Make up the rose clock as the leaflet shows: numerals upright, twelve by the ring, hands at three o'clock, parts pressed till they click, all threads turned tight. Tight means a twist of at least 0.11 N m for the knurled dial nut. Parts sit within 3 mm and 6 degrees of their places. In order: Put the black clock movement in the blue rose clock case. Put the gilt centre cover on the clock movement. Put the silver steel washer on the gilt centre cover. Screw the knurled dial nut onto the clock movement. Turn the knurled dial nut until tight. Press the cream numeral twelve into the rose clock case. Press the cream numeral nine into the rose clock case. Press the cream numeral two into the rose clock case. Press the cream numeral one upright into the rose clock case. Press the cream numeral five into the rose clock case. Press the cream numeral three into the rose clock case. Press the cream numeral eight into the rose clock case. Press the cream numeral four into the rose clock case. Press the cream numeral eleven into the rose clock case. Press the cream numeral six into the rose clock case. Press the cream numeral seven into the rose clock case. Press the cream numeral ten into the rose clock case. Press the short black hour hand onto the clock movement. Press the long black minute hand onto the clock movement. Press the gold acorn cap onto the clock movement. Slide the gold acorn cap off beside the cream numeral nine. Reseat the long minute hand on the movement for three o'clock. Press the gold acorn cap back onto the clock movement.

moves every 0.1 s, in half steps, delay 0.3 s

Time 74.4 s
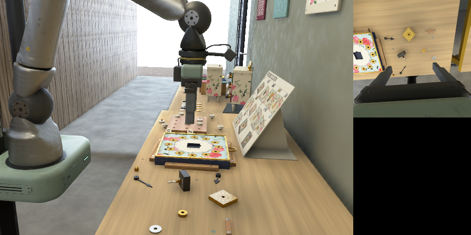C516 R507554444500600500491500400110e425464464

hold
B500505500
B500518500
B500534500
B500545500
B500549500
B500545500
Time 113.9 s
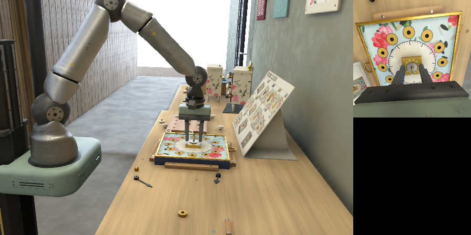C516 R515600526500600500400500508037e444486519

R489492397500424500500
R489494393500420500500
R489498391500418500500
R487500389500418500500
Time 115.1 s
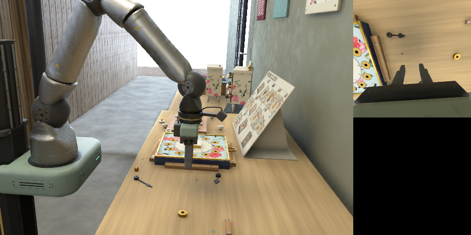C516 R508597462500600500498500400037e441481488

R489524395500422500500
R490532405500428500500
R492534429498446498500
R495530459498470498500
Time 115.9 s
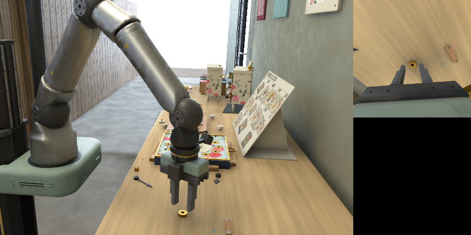C516 R504607425500600500581500441037e445490463

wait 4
R502508502
R502516502
R500520502
R500518502
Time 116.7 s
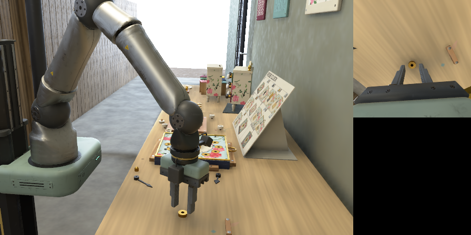C516 R504608425500600500582500442037e446490462

R500512500
hold
hold
R500500500500500500495
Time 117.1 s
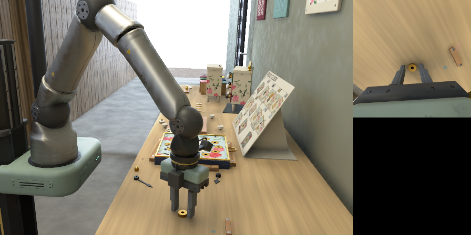C516 R504612425500600500582500442037e448492461

hold
R500500500500500500495
hold
R500500500500500500495
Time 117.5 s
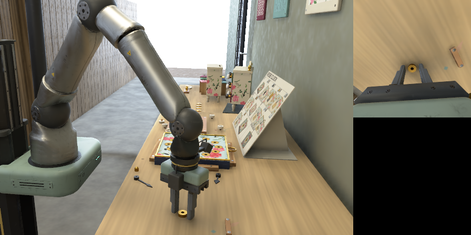C516 R504612425500600500582500442032e448492461

hold
R500500500500500500495
hold
R500500500500500500495
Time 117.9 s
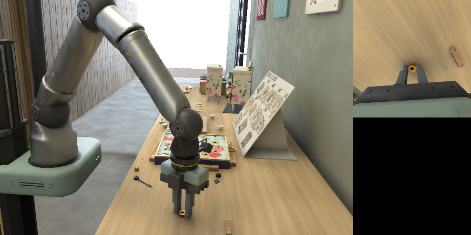C516 R504612425500600500582500442023e448492461

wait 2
R500488502
R501472506500496500500
R502452524500482500500
R504440547500466500500
R508440573500448500500
R510448593500434500500
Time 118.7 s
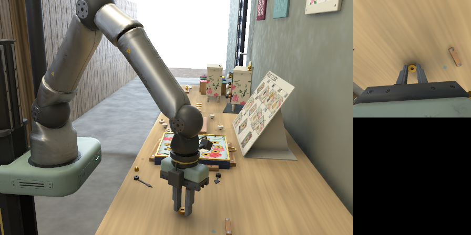C516 R504610426500600500582500443022e446491462

R511458603500426500500
R511468605500424500500
R513476607500422500500
R513478609502422500500
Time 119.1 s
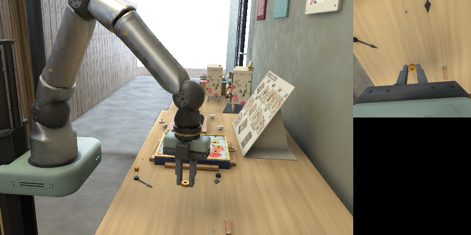C516 R506597441500600500597500477022e439484469

R511484609502422502500
R511486607500422500500
R511490607500424500500
R511492609502424500500
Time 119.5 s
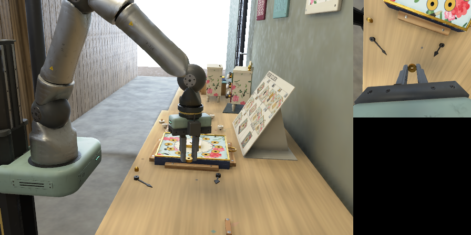C516 R508591465500600500593500536022e435480477

R513496607502422500500
R513498607500422500500
R513500609500422500500
R511502607502424500500e533512519
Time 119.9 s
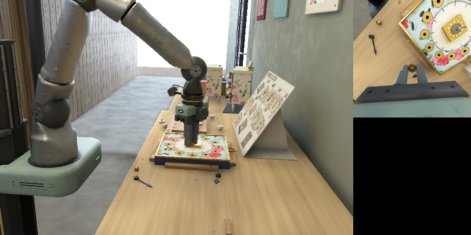C516 R511589488500600500557500582022e436480481

R510506597502430500500
R509510587502438500500
R507512561500458500500
R503510534500476498500
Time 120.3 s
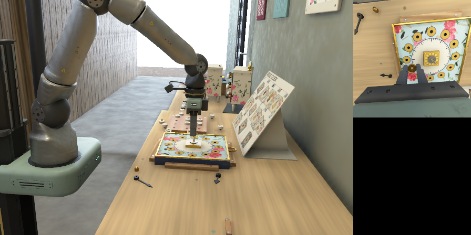C516 R513589512500600500501500600022e442482485

R501508514
R502502502502498500500
hold
R500500500500500500500
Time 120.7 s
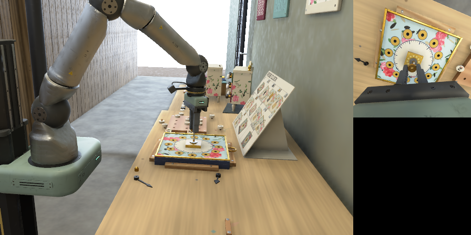C516 R515591526500600500467500594022e448485487

hold
hold
hold
R500510500
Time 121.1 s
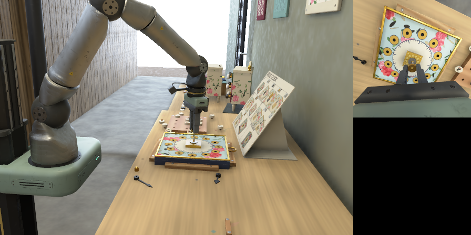C516 R515591527500600500466500594022e449485487

R498524502
R498534502
R498536500
R500528500
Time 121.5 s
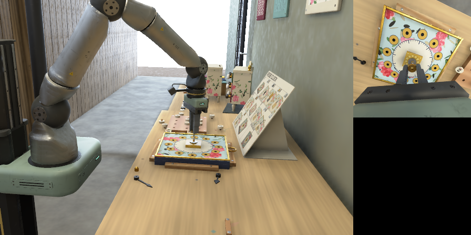C516 R515593527500600500466500594022e449486487

R500518500
R500510500
hold
R500504500500500500504
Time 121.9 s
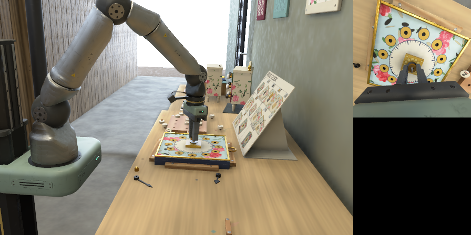C516 R515599527500600500466500594022e453488487

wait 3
R500502500500542500500
R500502500500586500500
R500502500500602500500
R500502500500604500500
R500502500500604500500
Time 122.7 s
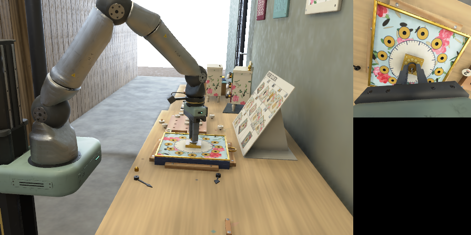C516 R515600527500600500478500598022e453488488

R500502500500604500500
R500502500500604502500
R500502498500602502500
R500502498500602500500
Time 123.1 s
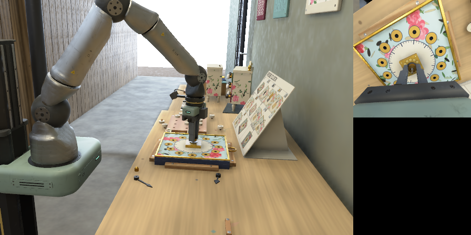C516 R515600527500600500553500585022e451486494

R498502498498604500500
R498502498498604502500
R498500498500602502500
R498500498500602500500
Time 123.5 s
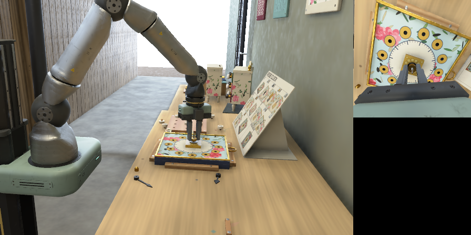C516 R515600527500600501597500523022e449485499

R498502498500604500500
R498502498500604502500
R496502498500602502500
R496502498500602502500
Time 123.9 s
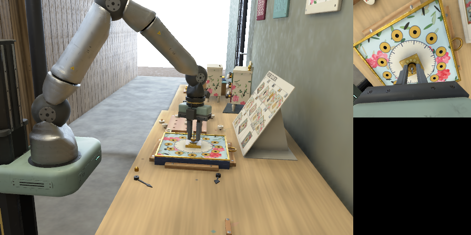C516 R515600527501600500585500448022e448485505

R496502500500602502500
R496500500500604502500
R496500500500604500500e491502531
R496500500500602500500
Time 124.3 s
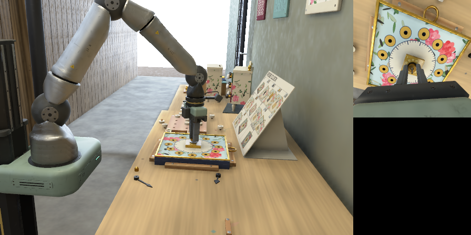C516 R515600527500600500524500403021e446485510

R496500500500602502500
R498500500500602502500
R498500500500602500500
R498500502500604500500
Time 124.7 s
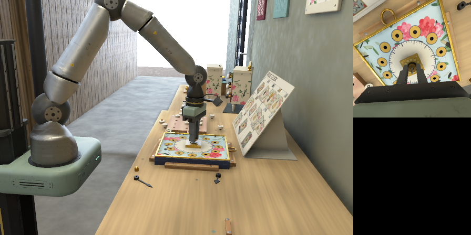C516 R515600527501600500449500414021e445485516

R498500502500604500500
R498500502500602500500
R498500502500602500500
R498500502500602500500
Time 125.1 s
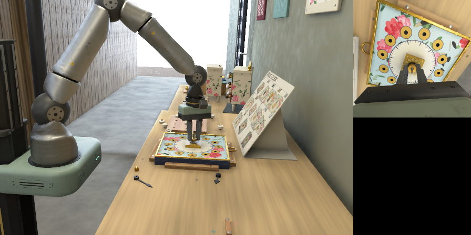C516 R515600527500600500403500475021e443486521

R498500500502602500500
R500500500500602500500
R500500500500602500500
R500500500500604500500
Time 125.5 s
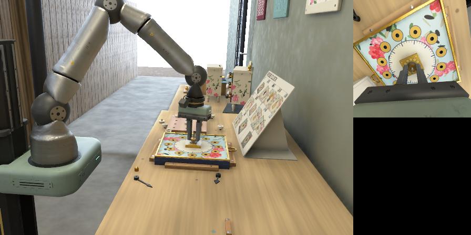C516 R515600527500600500414500551021e442487527

R500500500500596500500e492522547
R500500500500558500500
R500500500498520500500
hold
